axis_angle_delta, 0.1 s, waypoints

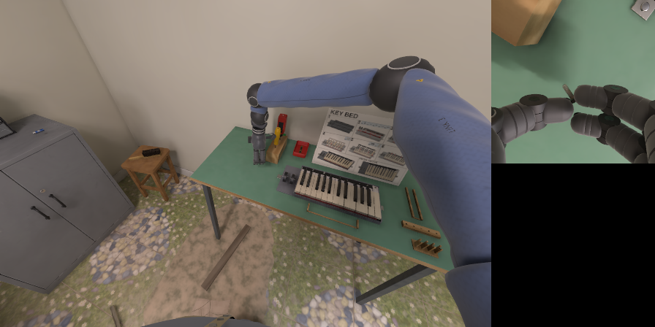R 843 85 53, 1 0 -100, -96 -28 -1, 0, tips 0 -11 158, 15 10 160, -15 9 160. Base. Camera 131 6 704, 71 14 -69, 19 -98 -1

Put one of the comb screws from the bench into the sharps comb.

position: -1.3 -3.5 0.5; rotation: 0.00 0.04 -1.00 12.0; gripper: 0.0; thumb: 0.0 0.1 -0.1; index: 0.0 -0.1 0.0; middle: 0.0 0.0 0.0
base: 0.0 0.0 0.0
